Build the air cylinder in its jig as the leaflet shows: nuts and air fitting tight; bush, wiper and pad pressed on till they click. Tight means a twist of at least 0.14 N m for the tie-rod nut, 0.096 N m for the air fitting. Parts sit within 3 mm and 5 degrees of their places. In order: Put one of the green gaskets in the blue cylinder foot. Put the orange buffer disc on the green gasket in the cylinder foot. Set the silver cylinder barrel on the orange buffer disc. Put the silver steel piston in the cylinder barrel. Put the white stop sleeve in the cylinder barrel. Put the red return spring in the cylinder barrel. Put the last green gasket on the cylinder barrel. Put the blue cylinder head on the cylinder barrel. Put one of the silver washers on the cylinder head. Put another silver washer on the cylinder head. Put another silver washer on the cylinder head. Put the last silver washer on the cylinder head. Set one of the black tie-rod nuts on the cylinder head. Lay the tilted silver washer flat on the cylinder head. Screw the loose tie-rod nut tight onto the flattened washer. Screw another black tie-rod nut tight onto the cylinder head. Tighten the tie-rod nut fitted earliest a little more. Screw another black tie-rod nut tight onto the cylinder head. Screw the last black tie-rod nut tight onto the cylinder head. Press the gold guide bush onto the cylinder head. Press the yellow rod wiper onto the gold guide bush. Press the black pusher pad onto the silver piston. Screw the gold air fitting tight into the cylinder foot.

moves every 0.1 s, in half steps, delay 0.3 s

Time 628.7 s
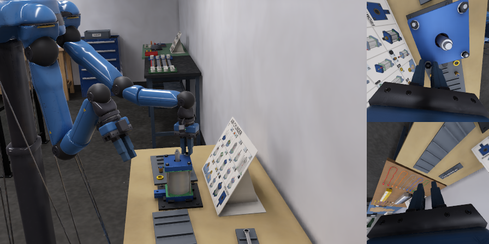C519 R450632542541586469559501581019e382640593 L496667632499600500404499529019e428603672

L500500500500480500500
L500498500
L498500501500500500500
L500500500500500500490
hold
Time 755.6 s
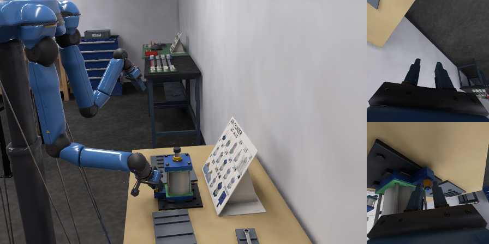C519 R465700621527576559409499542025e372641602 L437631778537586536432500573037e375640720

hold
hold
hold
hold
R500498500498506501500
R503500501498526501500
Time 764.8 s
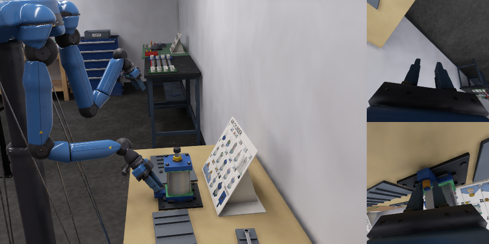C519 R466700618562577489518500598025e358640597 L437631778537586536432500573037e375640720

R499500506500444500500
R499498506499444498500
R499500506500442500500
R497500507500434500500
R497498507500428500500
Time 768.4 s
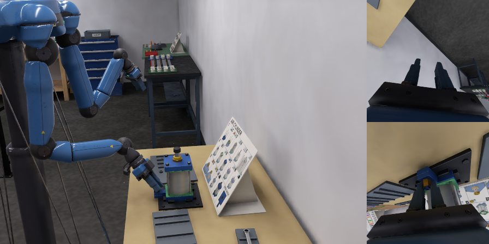C519 R467700617557577471544500590018e365641599 L437631778537586536432499573037e375640720

R495500503501528502507
R498500504503508501500
hold
R498500504
hold
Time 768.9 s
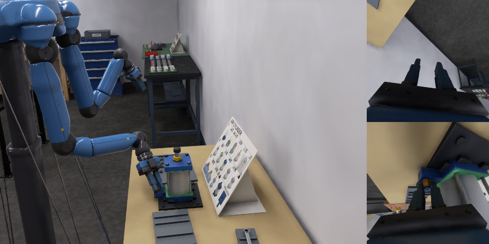C519 R466700615537576447582500557018e377641606 L437631778537586536432499573037e375640720

R500500500500492500500
R503500501500472500500
R504502502500450500500
R504500502500428500500
R503500505500414500500
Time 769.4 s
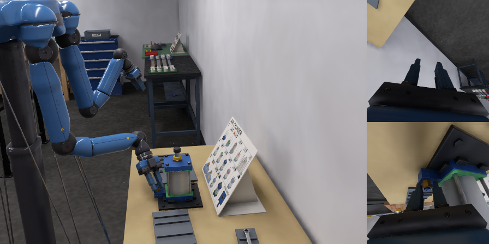C519 R466700617539577449579500561025e374641604 L437631778537586536432500573037e375640720

R500500507502420499500
R502498506502434499500
R502498506500442500500
R500500504500444500500
R500500504499444498500
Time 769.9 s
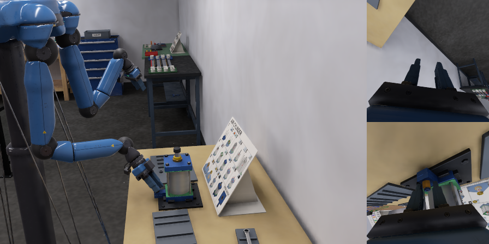C519 R466701618562577486523500597025e356640597 L437631778537586536432500573037e375640720

R498500504499446498500
R499500506500446500500
R499500506500444500500
R499500506500436500500
R497500507500430500500
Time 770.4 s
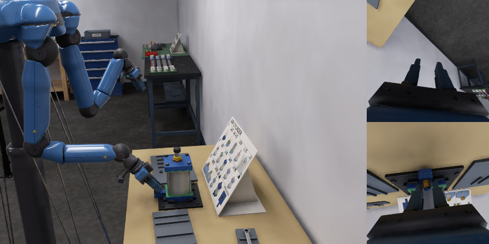C519 R466701619561577518472500596025e353640601 L437631778537586536432500573037e375640720

R497498507502428499500
R496498505502432499500
R495498503500442500500
R496500500500464500500
hold
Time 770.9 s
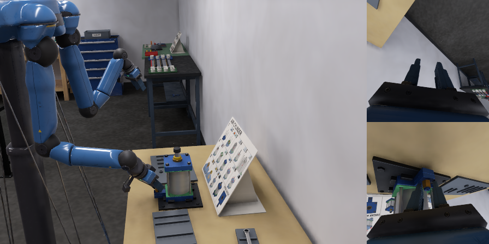C519 R466701620542577549425499566025e363641603 L437631778537586536432500573037e375640720

R498500501
hold
R500498500500500500489
hold
hold
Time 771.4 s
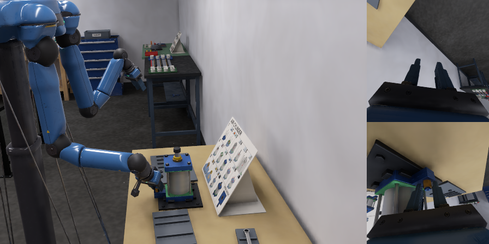C519 R465700621527576559409499543025e372641602 L437631778537586536432500573037e375640720

hold
hold
hold
hold
hold
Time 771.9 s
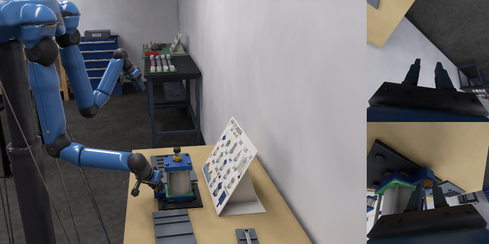C519 R465700621527576559409499542025e372641602 L437631778537586536432499573037e375640720

R500500500500502500500
R502500499498522501500
R503500498498544501500
R503502498500560500500
R505502497500568500500
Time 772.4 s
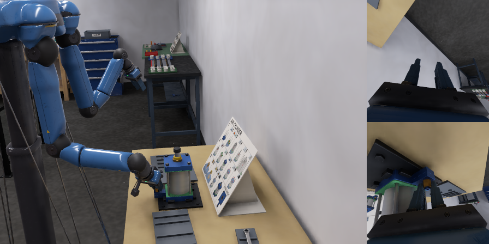C519 R465700621529576558411499545018e370641602 L437631778537586536432499573037e375640720

R502502496501570502500
R502502496501566502500
R501502497501558502500
R501502497501554502500
R498502497501554502500
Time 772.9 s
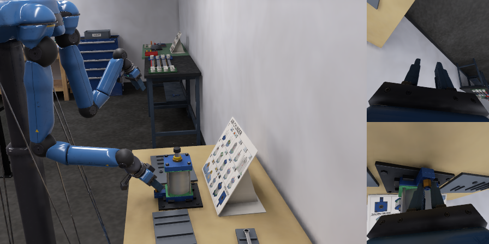C519 R466700619557577531452500588018e354640602 L437631778537586536432500573037e375640720

R498502497501554502500
R498502497501554502500
R498502497501556502500
R498502497501558502500
R498502497501572502500
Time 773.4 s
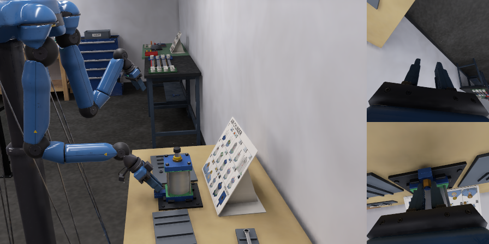C519 R467700618564577501498500600018e353639598 L437631778537586536432499573037e375640720

R495502496500588500500
R493502497500582500500
R494502499500566500515
R496500500500540500507
R498500504501516502500
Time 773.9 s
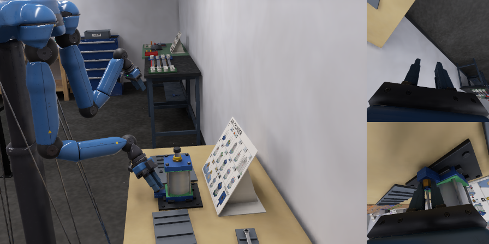C519 R466700616548576458566500575018e371641603 L437631777537586536432499573037e375640720

hold
hold
hold
hold
R502502499500484500500
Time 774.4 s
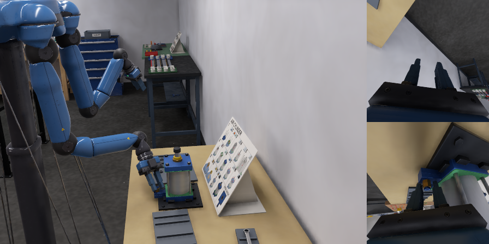C519 R465700616536577447582500557029e377641606 L437631778537586536432499573037e375640720

R503502501502460499500
R503500501502436499500
R502500503500420500500
R502500506500416500500
R502498506500428500500
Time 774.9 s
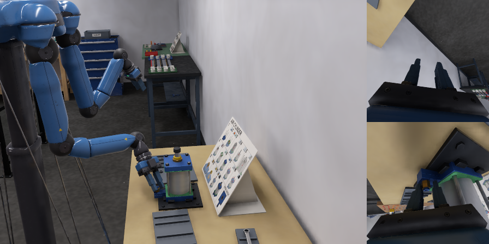C519 R466701617543577453573500568025e373641604 L437631778537586536432500573037e375640720

R502498506502438499500
R503500508502442499500
R502500506499444498500
R499500503499446498500
R498500504500446500500
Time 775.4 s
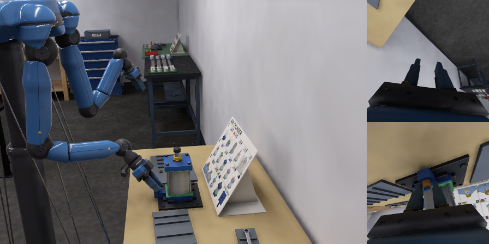C519 R466701618563577493512499599025e355640597 L437631778537586536432500573037e375640720

R499500506500444500500
R497500507500440500500
R497500507500434500500
R497498507501428497500
R496498505501430497500
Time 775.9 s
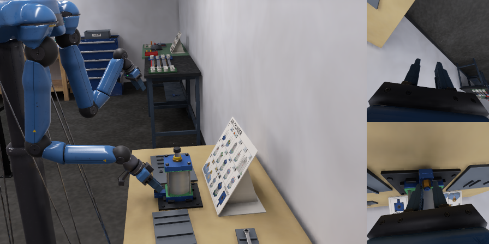C519 R466701619557577528456499590025e355640602 L437631778537586536432500573037e375640720

R495498503500436500500
R497498502498452501500
R498500501500476500500
R498500501
hold
